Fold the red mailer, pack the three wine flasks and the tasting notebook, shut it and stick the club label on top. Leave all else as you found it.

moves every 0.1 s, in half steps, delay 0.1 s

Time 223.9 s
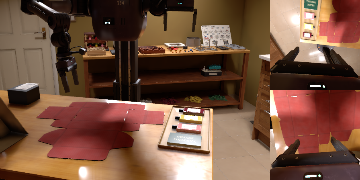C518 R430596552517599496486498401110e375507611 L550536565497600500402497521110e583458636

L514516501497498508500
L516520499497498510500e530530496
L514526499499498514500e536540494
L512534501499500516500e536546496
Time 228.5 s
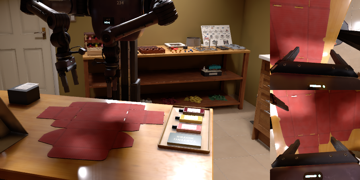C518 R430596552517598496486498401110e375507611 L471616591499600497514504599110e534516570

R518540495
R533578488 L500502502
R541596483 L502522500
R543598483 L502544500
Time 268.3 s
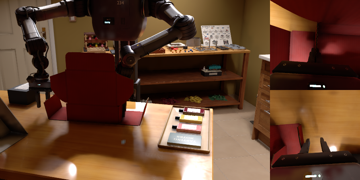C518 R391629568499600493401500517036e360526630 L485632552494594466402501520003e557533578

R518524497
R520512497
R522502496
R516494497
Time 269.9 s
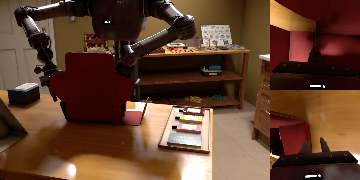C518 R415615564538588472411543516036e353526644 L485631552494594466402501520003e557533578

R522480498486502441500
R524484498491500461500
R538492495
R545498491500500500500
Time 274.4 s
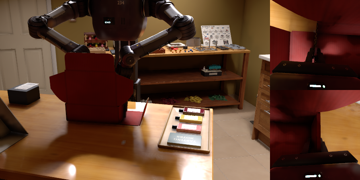C518 R424629563472588461404474510027e379535612 L486631552495595468402502520014e557533578

L498432494e509464493
L502416498502500500522e512458495
L514414501522496498500
L532422500541492493500e508448495
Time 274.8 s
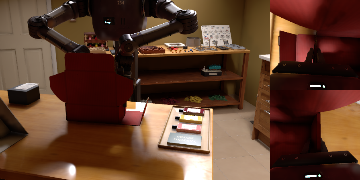C518 R424629563472588461404474510027e379535612 L487614552496596473402501520014e559524576

L567444491534494494500e530446506
L596470481520498497500e562462524
L612492480512500499500e576480537
L612504478506500498500
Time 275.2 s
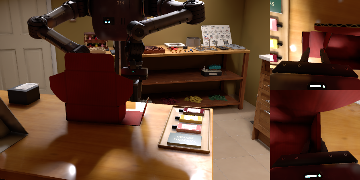C518 R424629563472588461404474510027e379535612 L506606549498600491402500517036e571515581

L593526482504500498500
L569548487
L533578492
L504594498
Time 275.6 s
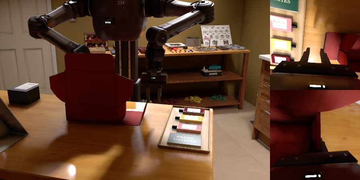C518 R424629563472588460404474510027e379535613 L522620546499600494402500517036e579519587

L494564502
hold
L496500502
hold
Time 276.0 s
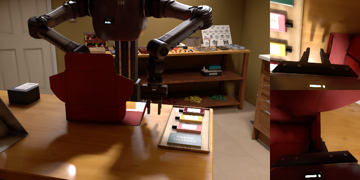C518 R424629563472588460404474510027e379535613 L522625546499600493402500517036e577522586

hold
hold
L490524501
L482544505
L480540505
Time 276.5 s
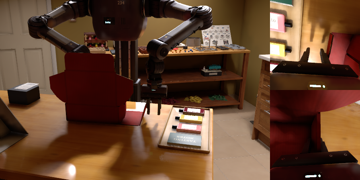C518 R424629563472588460404474510027e379535613 L520630546499600493401500517036e575525585

L482524505
L480510505
L476502504
L484494501
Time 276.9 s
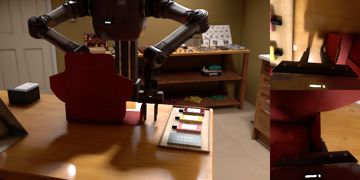C518 R424629563472588460404474510027e379535613 L516633547499600493402500517035e572527583

L492490499498500500500
L492482499
L490472499496500502500
L484460501495500508500
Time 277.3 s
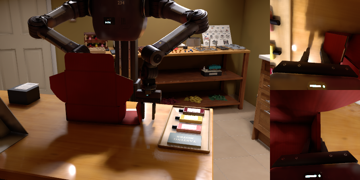C518 R424629563472588460404474510027e379535613 L515630547499600492402501517035e573526584

L476450502495500516500
L462446505494500524500
L447448508496500532500
L437460512497498540500
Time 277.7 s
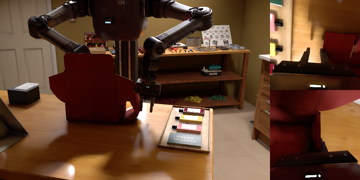C518 R424629563472588460404474510027e379535613 L509619548484598488403486517035e580523589

L431474511499498546500
L435486512501498548500e532506532
L443494510503498548500
L463490510506498557500
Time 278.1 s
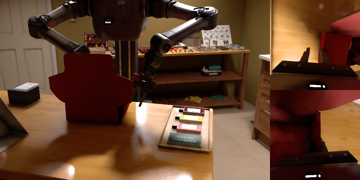C518 R424629563472588460404474510027e379535613 L497615551455588487411457516035e587525596

L478480506508498561500
L476480506505500538500
L461492507
L455500509
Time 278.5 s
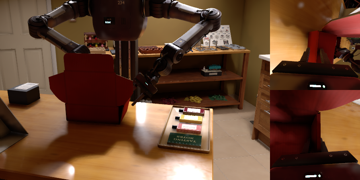C518 R424629563472587460404474510027e379535613 L491612552429569490430430513036e590527601

L463502508500498498500
L480502505
L492502501500500498500
hold
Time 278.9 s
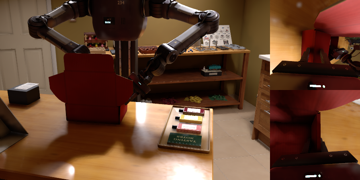C518 R424629563472587460404474510027e379535613 L485612553429570489429430512036e589529599

hold
hold
L492518501491498461492e470490464
L492536503481496427500
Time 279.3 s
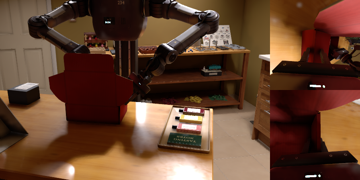C518 R424629563472587460404474510027e379535613 L484614554438577487422439513036e586528596

L494540500475496422500
L500542498473498430500
L504536494472504440500e390508438
L505528490475510452500
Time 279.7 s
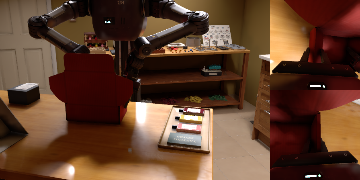C518 R424629563472587460404474510027e379535612 L483622553484594470403489520028e565529580

L513524491479508460500
L521522491482504469500
L524518494484502473500
L526514494486500477500
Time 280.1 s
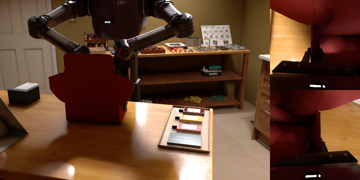C518 R424629563472587460404474510027e380535612 L485625552504590457404515524029e551532576

L526512496489500479500
L524510496493500483500
L520512495497500488500
L518516497
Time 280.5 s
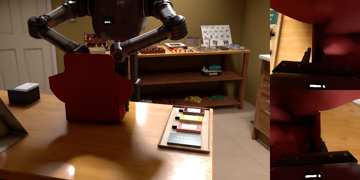C518 R424629563472588460404474510027e380535612 L487625552511586451406525524029e546533575

L516526497
L514534497502498496500e492506499
L514536497
L512540497
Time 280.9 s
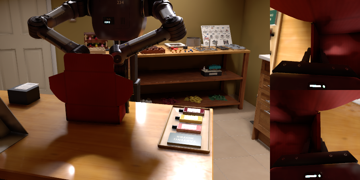C518 R424629563472588460404474510027e380535612 L487628552512586451406526524029e545534575

L512540497
L514540497
L514540495
hold
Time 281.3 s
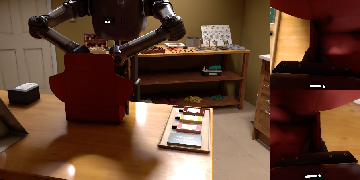C518 R424629563472588460404474510027e380535612 L487629552512588453406526524028e544534575

hold
R502492500505504492500 L502502496506496504500
R508466503511506479500e475476512 L494468498517494515500
R512438507516512465500 L492436505524488528500
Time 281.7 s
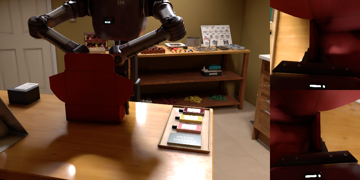C518 R425627562479592466402481511026e377533614 L486627551509592462405519524028e548533575

R512420523519516457503 L496418526532484532500
R504414528512512471500 L506414528521490521500e555460510
R491420521505498490500 L521420519508502507500e540452505
R473450514506466502500 L559452516507534492500e551444514
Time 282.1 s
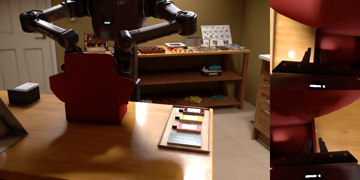C518 R426611566496597476401500517026e367525620 L487611555496597476402501519028e561523577

R459478511510436507503 L601484519513564481500e570452529
R455490513511422509500 L619496522516578477500
R455490515511418509500 L620498526516582477500e567464543
R455490515511418509500 L620500526514580477500e559464542
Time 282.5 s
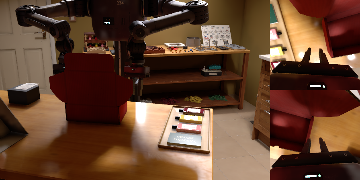C518 R417606569501598483405496469029e360520628 L509607559500599486422509562028e578514586

R453490517511418509500 L619506522514578477540
R453490517512420507500e491472509 L617516516513570479540
R453490515512420507500e498460498 L616524508511564481540
R453490515511418509500e504460494 L618530504509562481540
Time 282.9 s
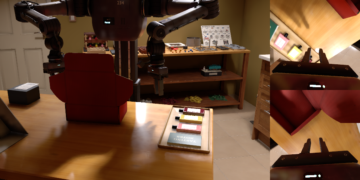C518 R405603572503600494448497415029e358514630 L538610564512599494475509597028e590512597

R459490513509424509500e507452490 L618532504511560481540
R475494510506454504500e507466492 L618532504511560483537
R490496505502484502500 L608530505509556485500
L566516507505536488500
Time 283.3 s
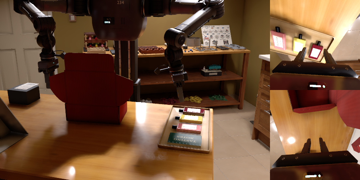C518 R399602574500600500482500402029e359507630 L564617564522597494520501598076e598514609

L520502503
hold
hold
hold
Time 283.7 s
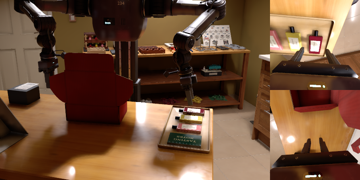C518 R399602574500600500482500402029e359507630 L566618565524597494526500597076e599514610

L500500502
hold
hold
L500498504
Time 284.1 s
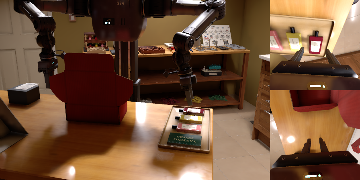C518 R399602574500600500482500402029e359507630 L567618564524597494526500597076e599514610

R498498504
R498498506
hold
hold
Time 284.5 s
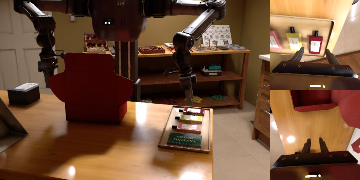C518 R399601574500600500482500402029e358507630 L567618565524597494526500597076e599514611

hold
L500498502
L500496502
R498498502e502510498 Le500510500
Re500518500 Le502522502
Re500522502 Le504528506
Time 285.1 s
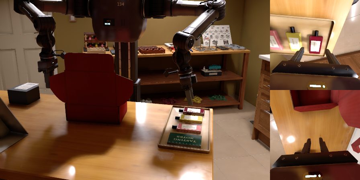C518 R399601574500600500482500402029e358509631 L567618565524597493526500597076e599516612

Re502520500 Le504528506
Re502522500 Le502530504
R500498502e502520500 Le502528504
R500500502e502518498 L500500502e500524502
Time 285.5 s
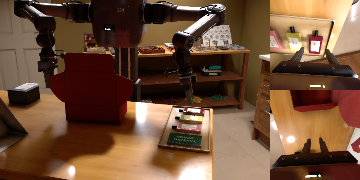C518 R399601574500600500482500402029e358513632 L567618565524597493526500597076e601523614

R500500502e502514498 Le500516498
hold
hold
hold
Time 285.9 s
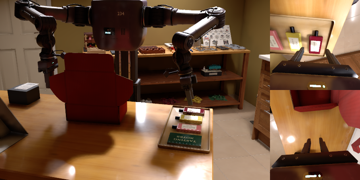C518 R399601574500600500482500402029e358515632 L567618565524597494526500597076e601525615

hold
L498532504500498502500
L498560506
L500558506
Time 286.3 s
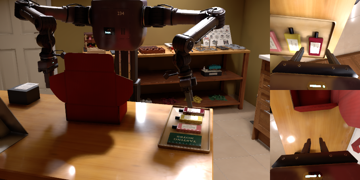C518 R399601574500600500482500402029e358515632 L566626565523597494525500597076e600526613

L500542502500498500500
L500526502
L500514504500500500500
L500506504
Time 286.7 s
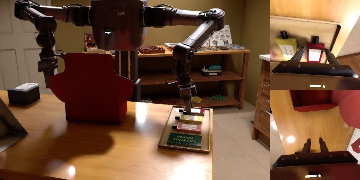C518 R399601574500600500482500402029e358515632 L567632565523597494524500597076e599527611

hold
hold
L500500504500500500477
hold
hold
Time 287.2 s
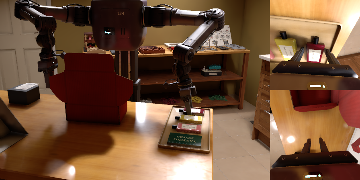C518 R399602574500600500482500402029e358515632 L567632565523597494524500597076e599527611

hold
hold
hold
hold
L500490504500500500493
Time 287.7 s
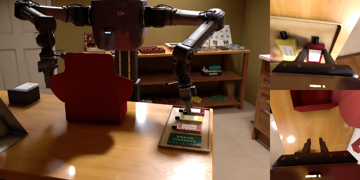C518 R399602574500600500482500402029e358515632 L567632565523597494524500597058e599527611

L498476504
L492452499
L484438497
L488456499
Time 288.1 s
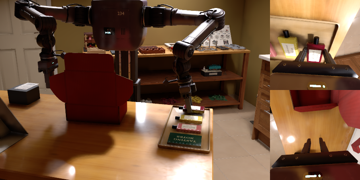C518 R399601574500600500482500402029e358515632 L565623565523597494524500597057e600526613

hold
hold
hold
L452480499500522500500
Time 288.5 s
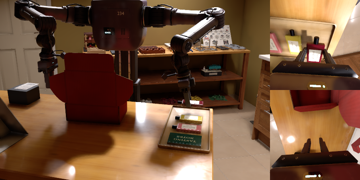C518 R399602574500600500482500402029e358515632 L565621565523597494524500597057e600526612

L404462497500544500500
L384454496500552500500e455474431
L384456498500552500500e443456426
L390458498500552500500e435446429
